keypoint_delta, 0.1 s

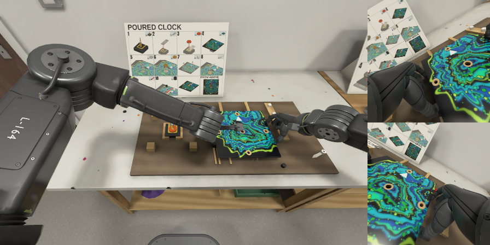R 309 462 339, -26 97 0, 2 1 100, 45, tips 8 0 101, 11 80 102, 5 36 62, -9 34 55, -18 33 50. L 108 461 335, 26 97 0, 3 -1 -100, 45, tips 8 0 101, 11 -80 101, 5 -37 62, -8 -34 55, -18 -33 51. Base. Head 0 50. Camera 497, 0 77 64, 100 0 0

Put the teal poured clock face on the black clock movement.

R496482499500501505500501496t512499500i505499501m500500499r500500500l500500500 L504482499500499505501499496t510500501i504501501m500500501r500500500l500500500 B500500500 E500500
